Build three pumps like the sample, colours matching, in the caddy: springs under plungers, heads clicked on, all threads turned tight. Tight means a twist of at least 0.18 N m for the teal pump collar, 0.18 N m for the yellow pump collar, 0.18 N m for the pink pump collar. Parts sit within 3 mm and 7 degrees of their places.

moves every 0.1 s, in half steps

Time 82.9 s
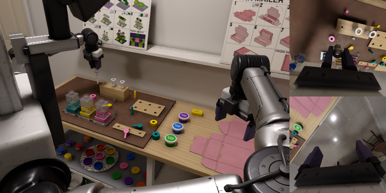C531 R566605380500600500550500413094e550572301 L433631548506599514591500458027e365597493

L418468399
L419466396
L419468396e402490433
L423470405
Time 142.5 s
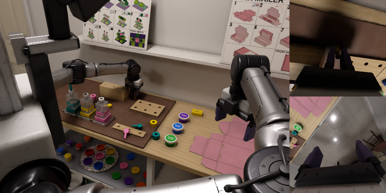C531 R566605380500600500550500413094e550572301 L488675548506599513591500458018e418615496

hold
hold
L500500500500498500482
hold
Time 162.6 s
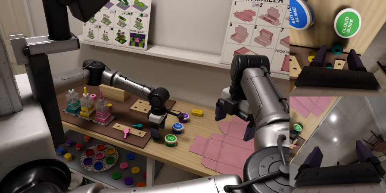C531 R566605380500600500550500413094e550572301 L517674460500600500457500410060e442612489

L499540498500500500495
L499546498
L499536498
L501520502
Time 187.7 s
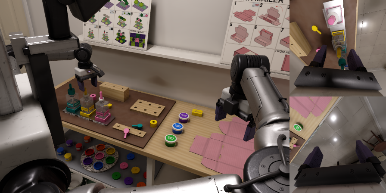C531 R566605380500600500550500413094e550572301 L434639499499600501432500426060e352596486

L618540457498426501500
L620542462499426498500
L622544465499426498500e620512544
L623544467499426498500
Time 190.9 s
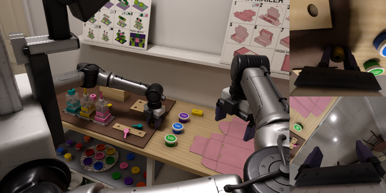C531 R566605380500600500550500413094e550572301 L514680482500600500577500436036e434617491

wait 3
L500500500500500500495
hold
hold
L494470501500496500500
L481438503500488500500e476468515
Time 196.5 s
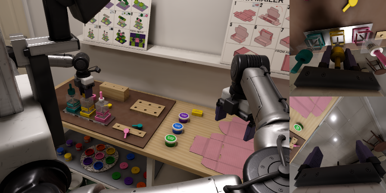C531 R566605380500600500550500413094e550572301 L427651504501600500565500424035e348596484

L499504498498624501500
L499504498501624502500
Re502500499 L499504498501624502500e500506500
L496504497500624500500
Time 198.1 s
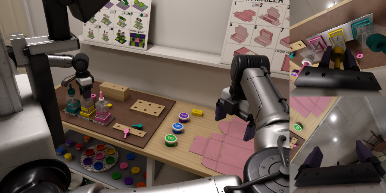C531 R566605380500600500550500413094e550572301 L426652503500600500448500585035e348595484

L500502500500518500500
hold
L500500500502496499500
L500500500502472499500e498506501
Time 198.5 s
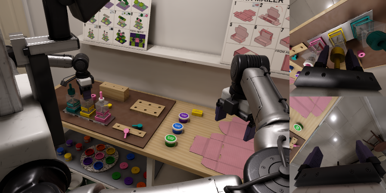C531 R566605380500600500550500413094e550572301 L426652503500600500449500586047e348595484

L501500502500442500500
L501498502500412500500
L500500500500392500500
L500500500500382500500
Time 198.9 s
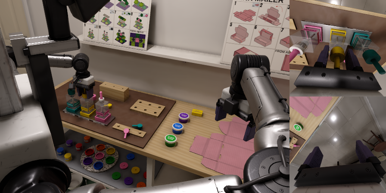C531 R566605380500600500550500413094e550572301 L426652503500600500407500537047e348595484

L500500500500380500500
L500500500500380500500e498504501
L500500500500380500500
L500500500500380500500
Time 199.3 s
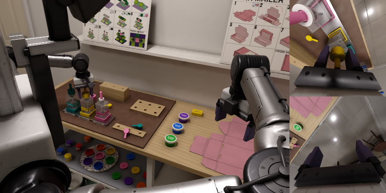C531 R566605380500600500550500413094e550573301 L426652503500600500412500453047e348596484

L500500500500382500500
L500500500500382500500
L500500500500380500500e499504503
L500500500500380500500
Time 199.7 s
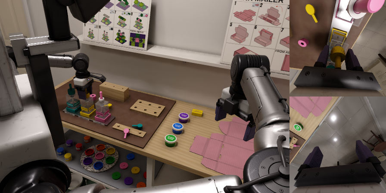C531 R566605380500600500550500413094e550573301 L426652503500600500477500403047e348596484

L503498501500382500500
L500500500500382500500
L500500500500382500500
L500500500500380500500e498504501
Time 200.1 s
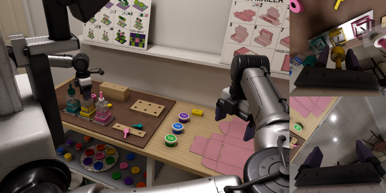C531 R566605380500600500550500413094e550573301 L426652503500600500558500419047e348595484

L500500500499384498500
L500500500500400500500
L500500500500422500495
L501500502500454500500
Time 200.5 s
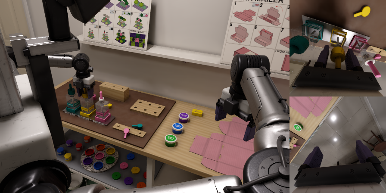C531 R566605380500600500550500413094e550573301 L427652503500600500594500467047e348596484

hold
L500500500
hold
L500500500500500500495
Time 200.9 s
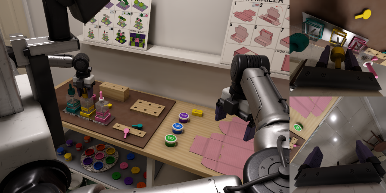C531 R566605380500600500550500413094e550573301 L427652503500600500597500474042e348596484

hold
L500500500500500500495
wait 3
L500500500500500500495
hold
hold
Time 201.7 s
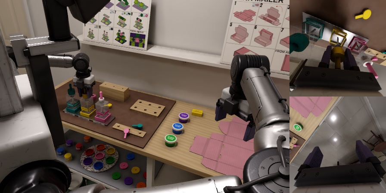C531 R566605380500600500550500413094e550573301 L427652503500600500597500474035e348596484

L500500500500528500500
L500500500500560500500
L500500500500590500500
L500502500500608500500
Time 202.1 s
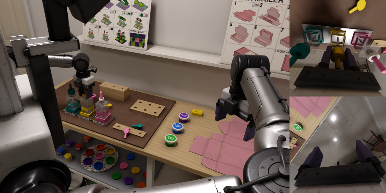C531 R566605380500600500550500413094e550573301 L427652503500600500580500440035e348595484

Re502500499 L500502500500616500500e499506498
L500502500500618500500
L500502500500620500500
L498502501500620500500
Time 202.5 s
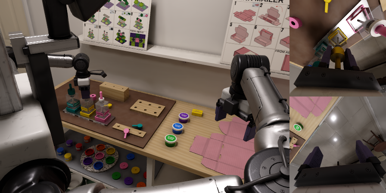C531 R566605380500600500550500413094e550573301 L427652503500600500509500400035e348596484

L498502501500620500500
L498502501502620499500
L498502501503618501500
L498502501503618501500e499506503
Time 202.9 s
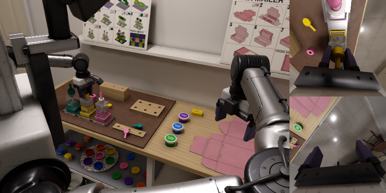C531 R566605380500600500550500413094e550573301 L427652503500600499431500428035e348595484

L499502503501620502500
L499502503500620500500
L499502503502618499500
L498502501502618499500
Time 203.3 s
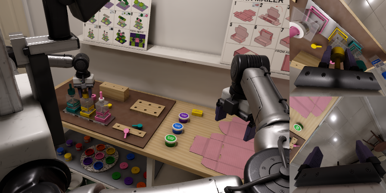C531 R566605380500600500550500413094e550573301 L427652503500600499400500505035e348596484

L500502500502620499500
L501502502502616499500
L501502502502600499500e499504503
L501502502502578499512
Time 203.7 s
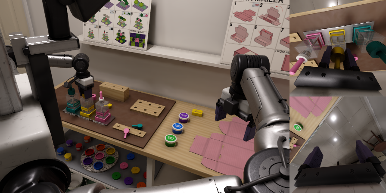C531 R566605380500600500550500413094e550573301 L427652503500600499429501570035e348595484

L501500502502546499500
hold
hold
L500500500501500502500
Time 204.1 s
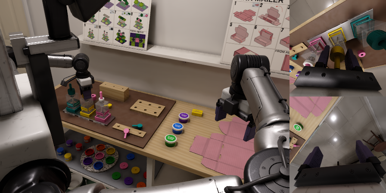C531 R566605380500600500550500413094e550573301 L427652503500600500451500587047e348596484

hold
L500500500500496500500
L500500500500472500500
L500500500500442500500
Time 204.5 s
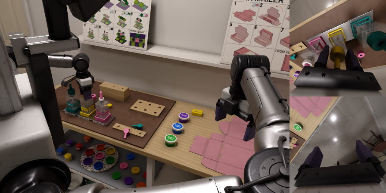C531 R566605380500600500550500413094e550573301 L427652503500600500444500583047e348596484

L500500500500412500500
L500500500500390500500
L500500500500380500500e498506501
Re498492501 L500500500500380500500
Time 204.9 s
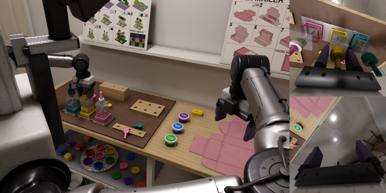C531 R566605380500600500550500413094e550573301 L427652503500600500403500525047e348596484

L500500500500380500500
L500500500500380500500
L500502500500380500500
L500500500500380500500e499506503
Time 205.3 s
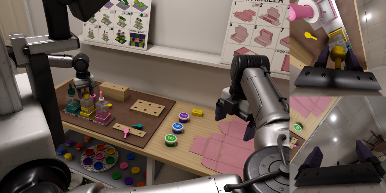C531 R566605380500600500550500413094e550572301 L427652503500600500418500443047e348595484

L500500500500380500500
L500500500500380500500
L500500500500380500500
L500500500500378500500
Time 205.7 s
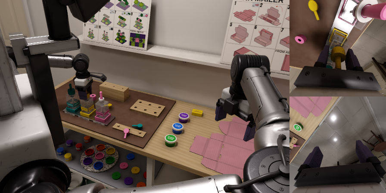C531 R566605380500600500550500413094e550572301 L427652503500600500490500401047e348596484

L500500500500380500500
L500500500498380501500e501504502
L500500500500380500500
L500500500500378500500
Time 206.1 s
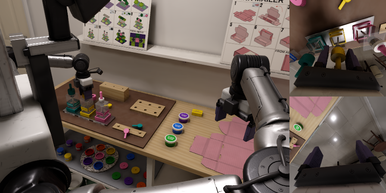C531 R566605380500600500550500413094e550572301 L427652503500600500569500428047e348596484

L500500500500380500500
L500500500500380500500
Re502500499 L500500500500380500500e500506500
L500500500500382500500
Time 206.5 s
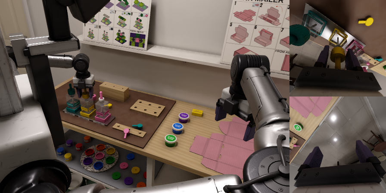C531 R566605380500600500550500413094e550572301 L426652503499600500600501505047e348596484

L503500501500398500500
L500502500500420500495
L500500500500454500500
hold
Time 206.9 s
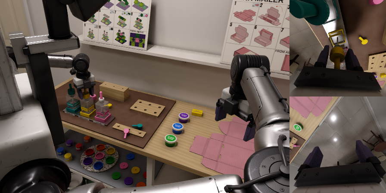C531 R566605380500600500550500413094e550572301 L427652503500600500582500557047e348596484

L500500500500498500500
hold
L500500500500500500495
hold
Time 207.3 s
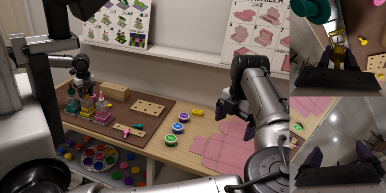C531 R566605380500600500550500413094e550572301 L427652503500600500580500560037e348596484

L500500500500500500495
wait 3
L500500500500500500495
hold
hold
L500500500500528500500
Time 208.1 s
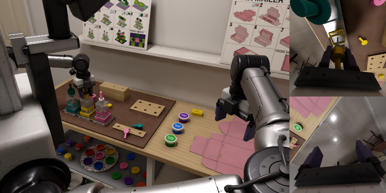C531 R566605380500600500550500413094e550572301 L427652503500600500580501560035e348596484

L500500500500560500500
L500500500500590500500
L500500500500608500500
L498500501500618500500
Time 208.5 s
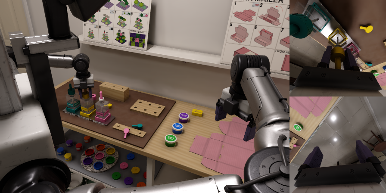C531 R566605380500600500550500413094e550572301 L427652503500600500600500506035e348595484

L498500501500620500500e498506501
L498500501500618500500
L500500500500618500500
L500500500501620502500
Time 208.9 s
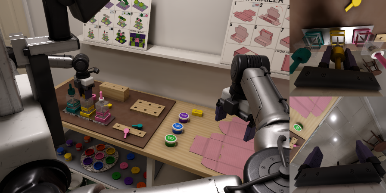C531 R566605380500600500550500413094e550572301 L427653503500600499570499429035e348596484

L500500500503620501500
L498500501500620500500
L498500501500620500500
L499500503500620500500e499504503
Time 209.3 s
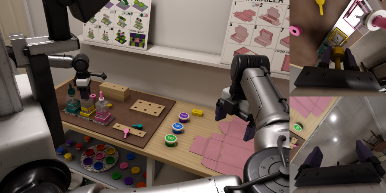C531 R566605380500600500550500413094e550572301 L427653503500600499503499400035e348595484

L501500502502620499500
L500500500502618499500
L500500500503618501500
L501500502502620499500
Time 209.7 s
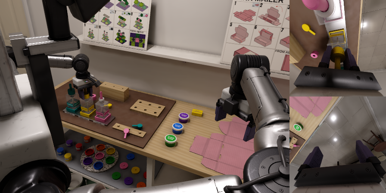C531 R566605380500600500550500413094e550572301 L426653503500600500420500441035e348595484

L501500502500616500500
L500500500500600500500e498504501
L500500500502578499500
L500500500502546499500
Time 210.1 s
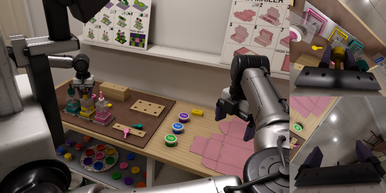C531 R566605380500600500550500413094e550573301 L427653503500600500400500508035e348596484

L501500502500518500500
hold
hold
L500500500
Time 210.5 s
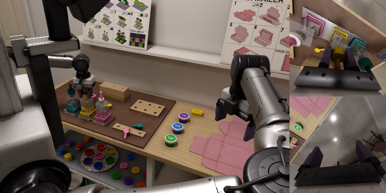C531 R566605380500600500550500413094e550573301 L427653503500600500401500516035e348596484

L500500500502506499504
L500500500500524500500
L500500500500542500500
L500500500500560500500
